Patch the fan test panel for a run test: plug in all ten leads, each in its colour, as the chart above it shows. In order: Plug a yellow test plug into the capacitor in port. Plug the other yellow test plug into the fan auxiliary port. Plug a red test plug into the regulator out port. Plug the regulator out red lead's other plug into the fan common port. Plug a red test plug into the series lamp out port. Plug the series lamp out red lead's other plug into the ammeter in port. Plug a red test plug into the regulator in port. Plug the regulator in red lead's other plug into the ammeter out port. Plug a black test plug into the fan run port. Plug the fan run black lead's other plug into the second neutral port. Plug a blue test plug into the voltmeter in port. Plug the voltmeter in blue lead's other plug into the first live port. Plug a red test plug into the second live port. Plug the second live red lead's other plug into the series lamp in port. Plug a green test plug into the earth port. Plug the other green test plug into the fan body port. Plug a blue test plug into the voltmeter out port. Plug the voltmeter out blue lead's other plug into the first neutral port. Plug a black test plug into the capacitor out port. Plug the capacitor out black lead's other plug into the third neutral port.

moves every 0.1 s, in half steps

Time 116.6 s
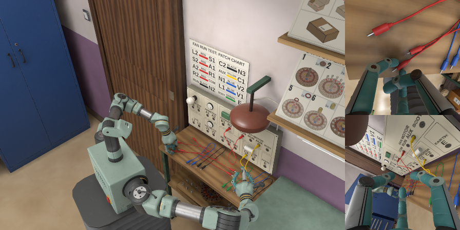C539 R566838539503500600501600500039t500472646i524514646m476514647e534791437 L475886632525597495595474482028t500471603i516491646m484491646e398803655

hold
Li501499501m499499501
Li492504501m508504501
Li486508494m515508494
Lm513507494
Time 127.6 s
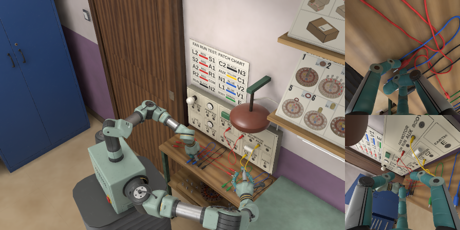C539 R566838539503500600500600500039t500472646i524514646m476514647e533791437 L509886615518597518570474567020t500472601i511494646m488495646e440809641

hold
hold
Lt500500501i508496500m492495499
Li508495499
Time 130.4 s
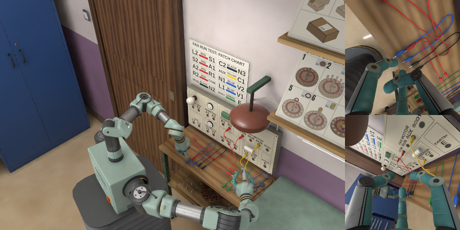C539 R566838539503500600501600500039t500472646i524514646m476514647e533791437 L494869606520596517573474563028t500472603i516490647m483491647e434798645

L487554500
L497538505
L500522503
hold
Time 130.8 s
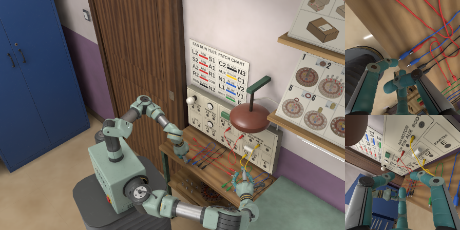C539 R566838539503500600500600500039t500472646i524514646m476514647e534791437 L493876606520597517573474563028t500472603i516490647m483491647e434803645

hold
hold
hold
L501504504500498500500
L504514507500494500500
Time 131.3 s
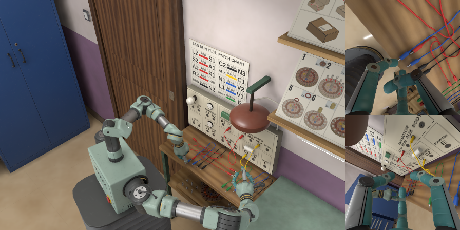C539 R566838539503500600500600500039t500472646i524514646m476514647e533791437 L493877606520597517573474563028t500472602i516490647m483491647e434803645

L509526514500488500500
L514538517500484500500
L514542517499484498500
L511542514499488498500
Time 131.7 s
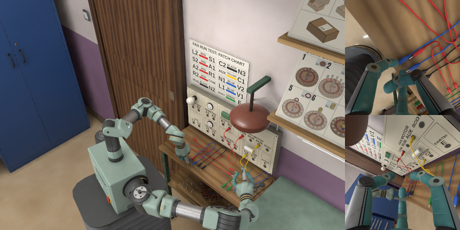C539 R566838539503500600500600500039t500472646i524514646m476514647e533791437 L495882608518597518569474568028t500472603i516490647m483491647e435807644

L506532511
L504522507
L501512504
hold
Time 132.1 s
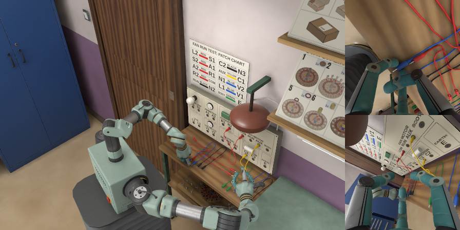C539 R566838539503500600500600500039t500472646i524514646m476514647e533791437 L496886609518597518567474570028t500472602i516490646m484491647e435810644

Li501500500m500499500
Li502500500
Li502500501m499498500
Li502499502m498498501
Li492505501m508504501
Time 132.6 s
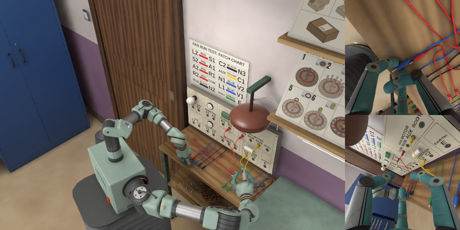C539 R566838539503500600500600500039t500472646i524514646m476514647e534791437 L496886609518597518567474570027t500472602i516491646m484490646e435810644

Li486508494m514508494
Li488506494
Li492502496m507502496
Li493498498m506499497
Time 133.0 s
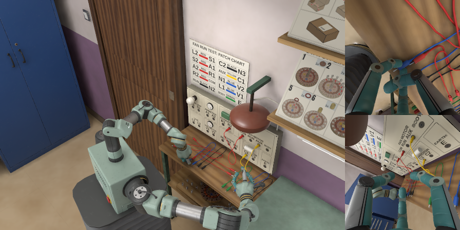C539 R566838539503500600500600500039t500472646i524514646m476514647e534791437 L496887609518597518567474570018t500472603i512497645m489496645e435810644

hold
Lm506499498
hold
hold
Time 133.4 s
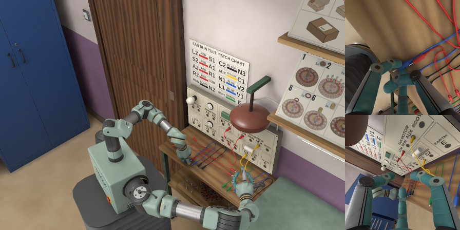C539 R566838539503500600500600500039t500472646i524514646m476514647e533791437 L496887609518597518567474570019t500472603i511496645m488495645e435810644

hold
L497490500
L495482504500502500500
L487474519500512500500
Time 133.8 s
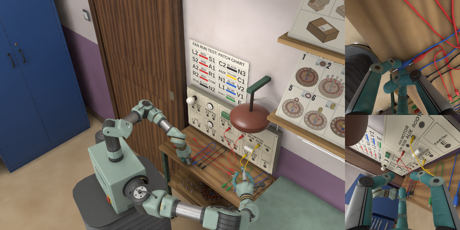C539 R566838539503500600500600500039t500472646i524514646m476514647e533791437 L496886609518597518567474569020t500472602i511495646m488494646e435810644

L479470538500526500500
L467470561500544500500
L460474577500556500500
L462480589500562500500e405466539
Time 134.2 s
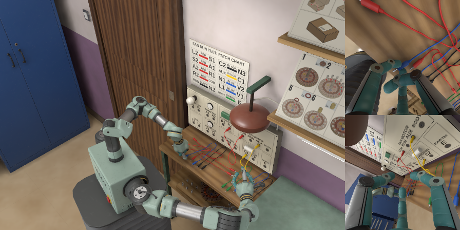C539 R566838539503500600500600500039t500472646i524514646m476514647e533791437 L492882618521597514580474554020t500472603i511495646m488494646e426806648

L467484595502564499500
L481488599502564499500
L492490603502562499500
L500494604500560500500
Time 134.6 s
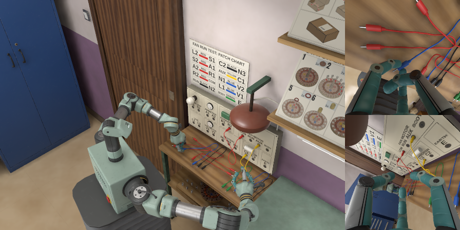C539 R566838539503500600500600500039t500472646i524514646m476514647e533791437 L489880632525597507593474525020t500472602i511495646m488494646e413801653

L504496606500558500500
L506500604500554500500
L507506603502546499500
L507516593500538497500
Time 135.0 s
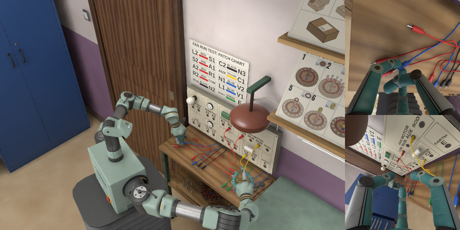C539 R566838539503500600500600500039t500472646i524514646m476514647e534791437 L490881647526597500597474500020t500472602i511495646m488494646e408800654

L507522580500530497500
L505526556
L504524533502512499500
L502518514
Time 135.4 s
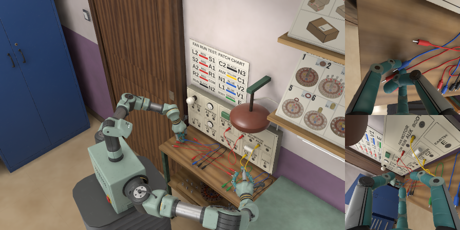C539 R566838539503500600500600500039t500472646i524514646m476514647e534790437 L491885656526596497596474489020t500472603i511495646m488494646e409803654

hold
hold
hold
L496498498
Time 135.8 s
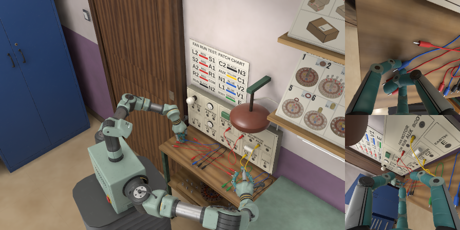C539 R566838539503500600500600500039t500472646i524514646m476514647e533790437 L491886656526596497596473488020t500472602i511495646m488494646e410804653

hold
Li507496500m494497500
Li508495499m492495499
Li508495499m492495499
Li505497501m496498501
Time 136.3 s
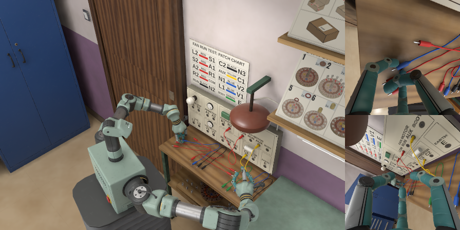C539 R566838539503500600500600500039t500472646i524514646m476514647e533790437 L491886656526596497596474488030t500472603i518491645m482490645e409804654

Lt500500498i500499501m500500501
Li498501501m504502502
Lm507503501
Lm503501501
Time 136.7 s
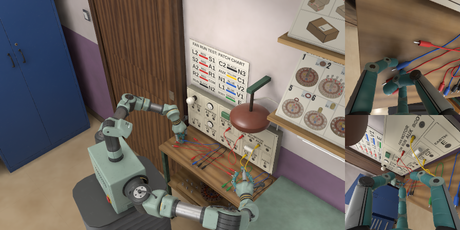C539 R566838539503500600500600500039t500472646i524514646m476514647e533791437 L491886656526596497596474489028t500472601i518491646m484491647e409804654

hold
Lt500500501m498499500
hold
Lt500500502
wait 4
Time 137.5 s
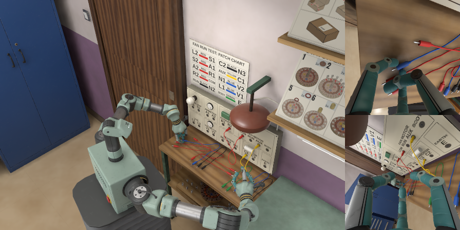C539 R566838539503500600500600500039t500472646i524514646m476514647e534790437 L491886656526596497596474489028t500472603i517491646m484491647e409804654

L499498498
hold
hold
Lm499499499
L499498498
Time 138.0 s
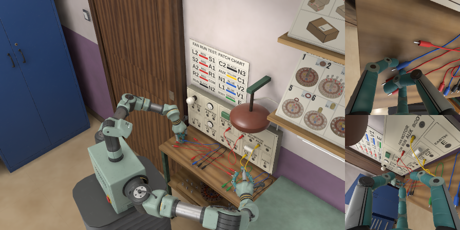C539 R566838539503500600500600500039t500472646i524514646m476514647e534791437 L491886656526596497596474489028t500472603i517491646m483491646e409804653

hold
Li500499501m500500501
hold
hold
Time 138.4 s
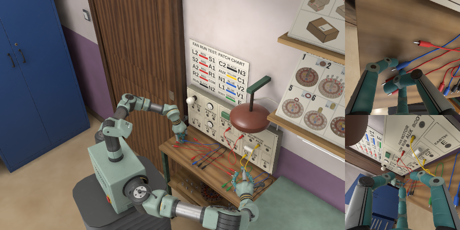C539 R566838539503500600500600500039t500472646i524514646m476514647e534790437 L491886656526596497596474489029t500472603i517490647m483490647e409804653

L497490497i499500500
L495478497500498500500
L484454487500492500500
L473432473500484500500
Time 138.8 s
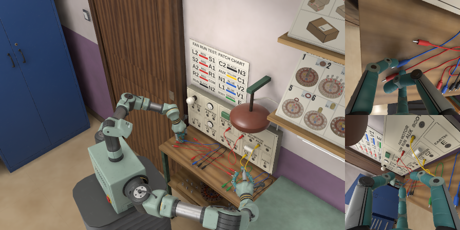C539 R566838539503500600500600500039t500472646i524514646m476514647e534791437 L490883656526596497596474490028t500472603i517490647m483490647e409802654

L467414447500474500500
L468412420500464500500
L487424391500456500500
L512442368500452500500e548468492
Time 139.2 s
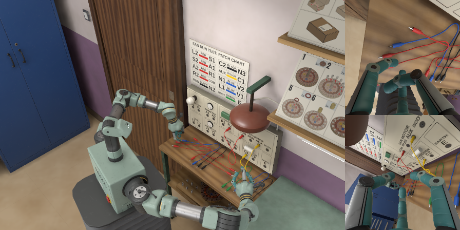C539 R566838539503500600501600500039t500472646i524514646m476514647e533791437 L487871644526596502596474507028t500472603i517490647m483490647e403796655

L537460350498450501500e591476482
L553472339498450501500
L561480332498448501500
L563482331499448498500
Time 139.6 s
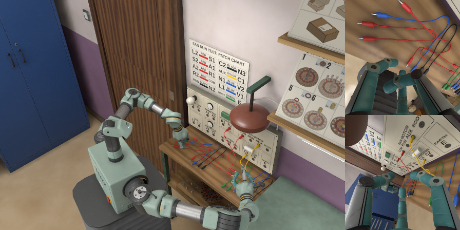C539 R566838539503500600500600500039t500472646i524514646m476514647e534791437 L495867621524597508591474532028t500472603i516490647m483490647e418793652

L564488335499448498500
L561498348499448498500
L555522379499450498500
L548548414500454500500
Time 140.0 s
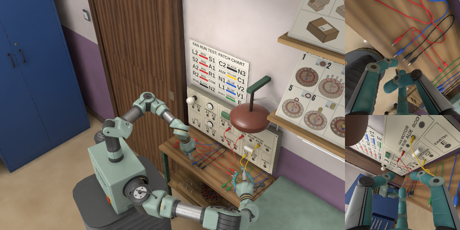C539 R566838539503500600500600500039t500472646i524514646m476514647e533791437 L504867600521597514580474554028t500472603i516490647m483490647e441794641

L536560452500462500500
L524560482500472500500
L513542497
L504524502
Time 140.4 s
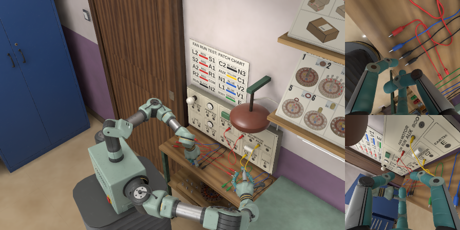C539 R566838539503500600500600500039t500472646i524514646m476514647e533791437 L508876596519597517571475565028t500472603i516490647m483490647e449801635

L500510500500496497500
L498502501
hold
L498498501500500500500
hold
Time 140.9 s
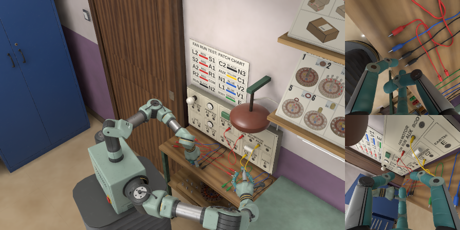C539 R566838539503500600500600500039t500472646i524514646m476514647e533791437 L508877596519596518570474566028t500472603i516490647m483490647e450802635

hold
L501504504500502500500
L505512509
L514526517500504500500
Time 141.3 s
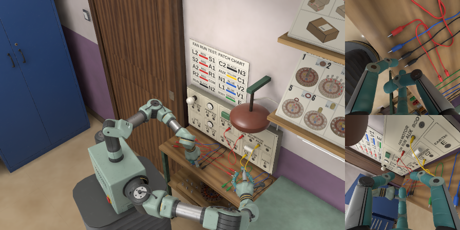C539 R566838539503500600500600500039t500472646i524514646m476514647e533791437 L509877597519597518571474566028t500472603i516490647m483490647e450802635

L519536523500506500500
L521542522500508500500
L515540518
L510532512
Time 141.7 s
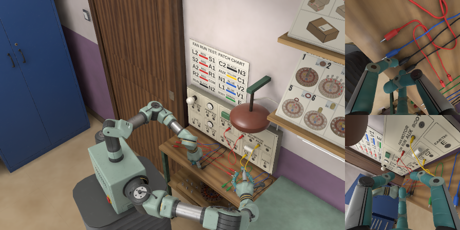C539 R566838539503500600500600500039t500472646i524514646m476514647e533791437 L512883600519597517573474564028t500472603i516490647m483490647e450806634

L504524507
hold
hold
hold
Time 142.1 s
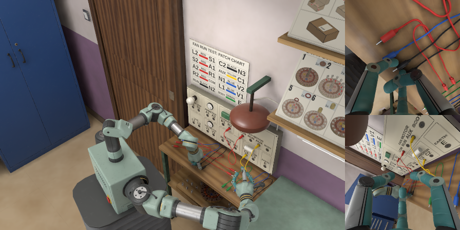C539 R566838539503500600500600500039t500472646i524514646m476514647e533791437 L513886600520597517573474563028t500472603i516491646m484491646e450808634

hold
hold
Li492504501m508505501
Li485508493m515509493
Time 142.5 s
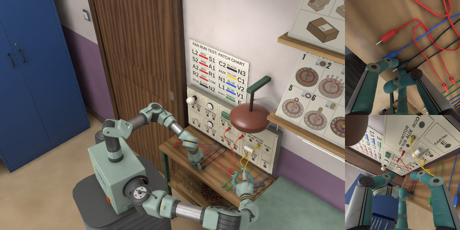C539 R566838539503500600500600500039t500472646i524514646m476514647e533791437 L513886600520597517573474563025t500472603i515492647m485492647e450808634

L497502503i488507494m513507494
Li492502495m509501495
Li493499497m508498497
hold
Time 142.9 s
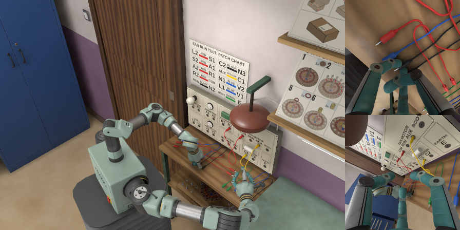C539 R566838539503500600500600500039t500472646i524514646m476514647e533791437 L513887601520597517573474563019t500472603i512496645m489497645e450809634

hold
hold
hold
hold
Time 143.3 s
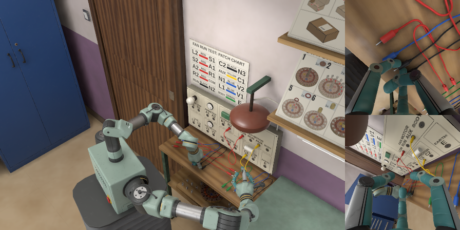C539 R566838539503500600500600500039t500472646i524514646m476514647e533791437 L513887601520597517573474563019t500472603i512495645m489496645e450809634

hold
L497498503
hold
hold
hold
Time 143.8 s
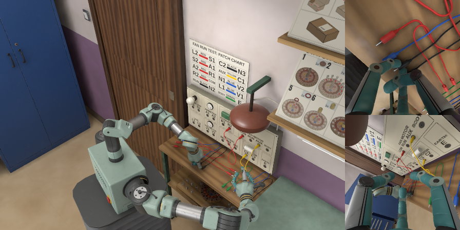C539 R566838539503500600500600500039t500472646i524514646m476514647e533791437 L513887601520597517573474563019t500472603i512495645m489496645e450809634

hold
L497490500
L494480502500506500500
L485470504500522500500
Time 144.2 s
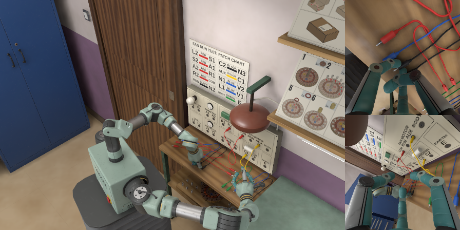C539 R566838539503500600500600500039t500472646i524514646m476514647e533791437 L513886601520597517573474563019t500472603i512495645m489495645e450808634

L475462510500544500500
L462462513500568500500
L454464520500584500500e434462549
L447470531500588500500e426464551
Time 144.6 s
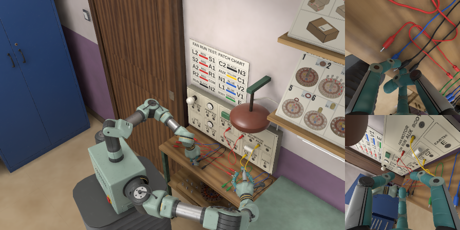C539 R566838539503500600500600500039t500472646i524514646m476514647e533791437 L509881602523597511588474541019t500472603i512495645m489495645e443804639

L443476544499586498500e416470552
L438488560500578500500e406478552
Re503508503 L436494574500572500500e406482549
L436498582500566500500
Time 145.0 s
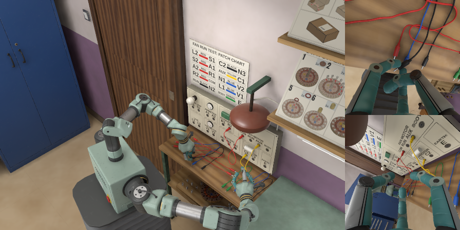C539 R566838539503500600500600500039t500472646i524514646m476514647e534790437 L501878609526597501597474501019t500472603i512495645m489495645e430799647

L438504588500564500500
L450508593499566498500
L463514596500568500500
L479522593500566500500
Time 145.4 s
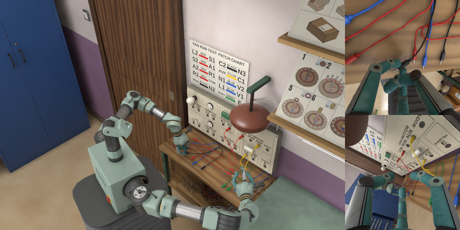C539 R566838539503500600501600500039t500472646i524514646m476514647e533791437 L493880622525597492592474469019t500472603i512495645m489495645e417798652

L489528584500560500500
L496530561500544500500
L498528538500528500500
hold
